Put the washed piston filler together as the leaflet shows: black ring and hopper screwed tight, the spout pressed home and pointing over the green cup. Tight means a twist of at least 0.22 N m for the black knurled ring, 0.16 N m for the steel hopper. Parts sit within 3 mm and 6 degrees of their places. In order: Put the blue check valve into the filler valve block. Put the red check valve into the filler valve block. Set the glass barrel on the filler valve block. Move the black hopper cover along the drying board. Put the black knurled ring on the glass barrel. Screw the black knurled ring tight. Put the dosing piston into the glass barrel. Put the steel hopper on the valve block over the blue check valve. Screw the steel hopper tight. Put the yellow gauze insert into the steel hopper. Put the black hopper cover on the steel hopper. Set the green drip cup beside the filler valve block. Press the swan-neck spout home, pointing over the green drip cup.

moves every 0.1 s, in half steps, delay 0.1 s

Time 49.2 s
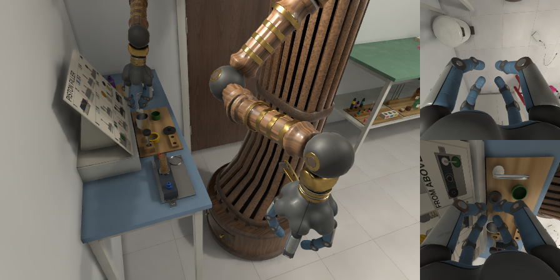C539 R423647495484598494589512456026t500477679i522500679m500523679r477500679e430538595 L554646337501600502549498587040t500530679i530500679m500470679r470500679e515590431

R503524500
R504528499t500505500i495500500m500495500r506500499
R503528500t500505500i494500500m500495500r507500499e500514489
R501530501t500505500i495500500m500495500r506500500e500514489
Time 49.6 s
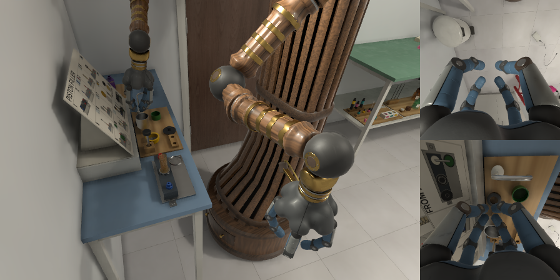C539 R424653495484599494589512456016t500482679i518500679m500518679r483500679e430541594 L554646337501600502549498587040t500530679i530500679m500470679r470500679e515590431

R503530500t500505500i494500500m500495500r505500500
R503530500t500506500i494500500m500494500r506500500
R503530500t500505500i494500500m500494500r506500500
R503528500500500503500t500506499i493500499m500494499r507500499
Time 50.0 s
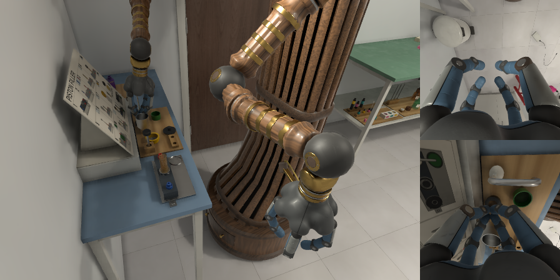C539 R424659495484599494589512456007t500487680i513500680m500514679r488500680e431544593 L554646337501600502549498587040t500530679i530500679m500470679r470500679e515590431

R503528500t500504498i496500498m500496498r504500498
R503524500t500507496i491500495m500491495r509500495
R501520501i491500495
R503516500t500507497
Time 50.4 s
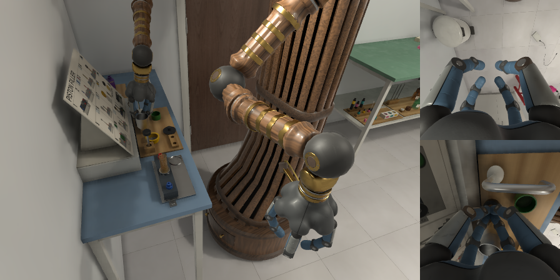C539 R424665495483598494589513456004t500489680i511500681m500512680r489500681e432548591 L554646337501600502549498587040t500530679i530500679m500470679r470500679e515590431

R504514499499500499500m500492496
R507508502500500492500
R511508500502502482500t500512494i483500491m500485492r517500491
R517508497500510477500t500525484i465500475m500466476r535500475
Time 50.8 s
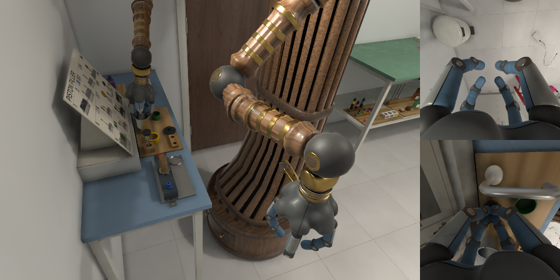C539 R424667495487599494589509456002t500490680i511500680m500512680r490500680e432549591 L554646337501600502549498587040t500530679i530500679m500470679r470500679e515590431

R523508498499520476500t500536472i451500455m500451456r549499455
R527508499497532480500t500537470i450499452m500450453r550499452
R531508498497542486500m500451454
R533508499496546496500i451499453r549499453
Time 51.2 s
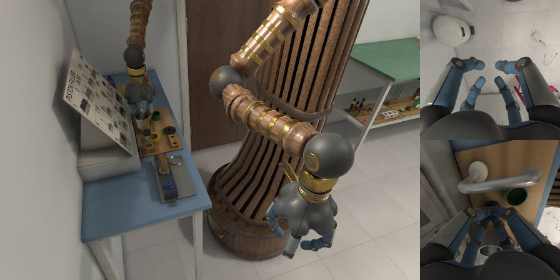C539 R427667494499600495582498443000t500492679i509501680m500510679r491501679e433551592 L554647337501600502549498587040t500530679i530500679m500470679r470500679e515590431

R534508500494546503500
R531506500496546504500
R530504499500546500500t500535472i451499454
R527504499510546499500
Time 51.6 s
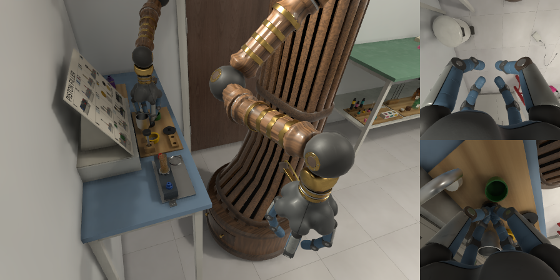C539 R434668494497600492554495416000t500492679i509501679m500510679r491501679e441560597 L554646338501600502549498587040t500530679i530500679m500470679r470500679e515590431

R528504498517544497500
R528504498517536497500
R528504500513524499500
R527504502508512500500
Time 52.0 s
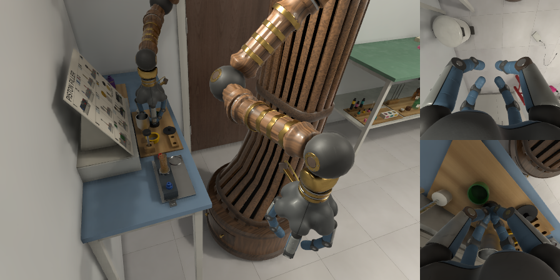C539 R439668494498600503527503404000t500492679i509501679m500510679r491501679e444568593 L554646337501600502549498587040t500530679i530500679m500470679r470500679e515590431

R528504503
R527504505499500499500
R527504505494500497500
R524504505493500496500
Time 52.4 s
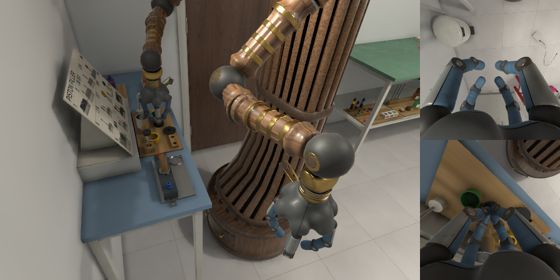C539 R444668495498600504524504403000t500492679i509501679m500510679r491501679e446570592 L554646337501600502549498587040t500530679i530500679m500470679r470500679e515590431

R518504505494500497500
R510500502
R504498501
R503490500
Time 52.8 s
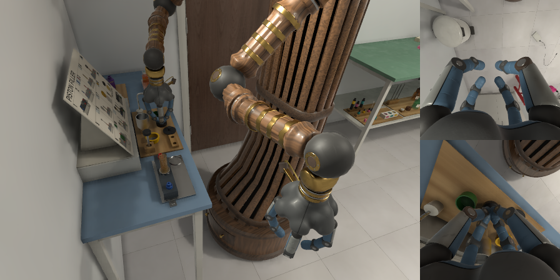C539 R447668495499600501524501403000t500492679i509501679m500510679r491501679e448571595 L554646337501600502549498587040t500530679i530500679m500470679r470500679e515590431

R503484500
R503488500
hold
R501498501
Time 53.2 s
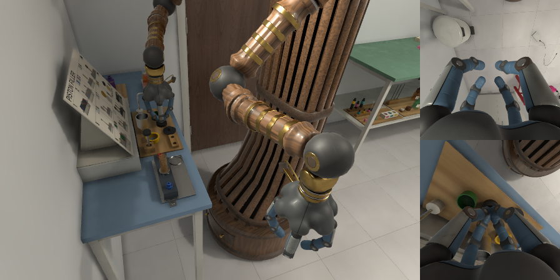C539 R447666495500600500524500403000t500492679i509501679m500510679r491501679e447570596 L554646337501600502549498587040t500530679i530500679m500470679r470500679e515590431

hold
Rt500534472i452499454m500452455r548499454
R501494501t500519483i468500471m500468471r532499471
R503484500t500491496i505500494m501503493r495500494
R503470500t500472500i533501502m501531501r466501502
R503456500500502500500t500470502i533501502m501532502r467501502
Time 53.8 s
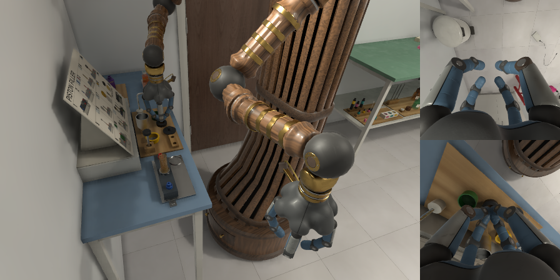C539 R447664495500600500524501403001t500490677i510500677m500510677r491500677e447569596 L554646337501600502549498587040t500530679i530500679m500470679r470500679e515590431

R500438500499524499500t500475503e498492510
R500426500499546499500i512500500m500512501
R503434500500554500500r497499500
R504452501500552500500i500499500m499501500
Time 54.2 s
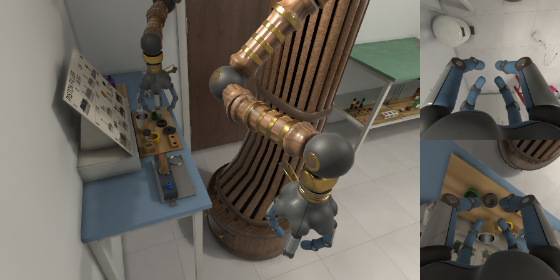C539 R447654495500600500512500401060t500460679i540501679m501540679r460501679e448568599 L554646337501600502549498587040t500530679i530500679m500470679r470500679e515590431

R503482500500534500500m499500500
R503506500
R500510500t500501500
Rm500499500
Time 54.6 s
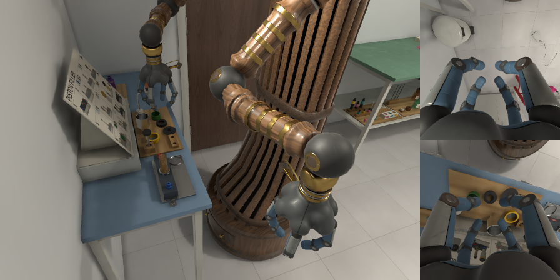C539 R447646495500600499481499402064t500458679i542500679m500542679r458500679e452572600 L554646337501600502549498587040t500530679i530500679m500470679r470500679e515590431

hold
hold
R504514499
R504532499
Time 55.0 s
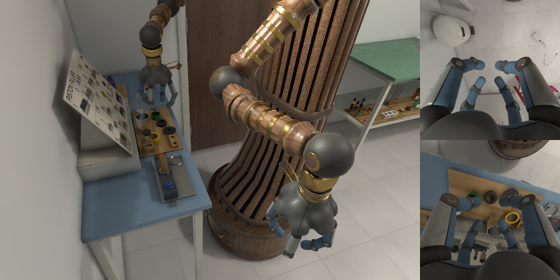C539 R447647495500600500481500402062t500459679i541500679m500541679r458500679e452572600 L554646337501600502549498587040t500530679i530500679m500470679r470500679e515590431

R503548500
R503560500
R503562500
R503556500
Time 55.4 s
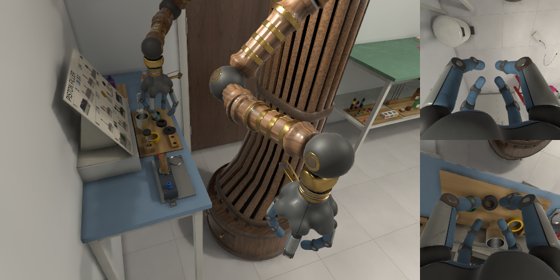C539 R447659495500600500481500402062t500459679i541500679m500541679r458500679e454575599 L554646337501600502549498587040t500530679i530500679m500470679r470500679e515590431

R503544500
R501532501
R503526500
R503520500
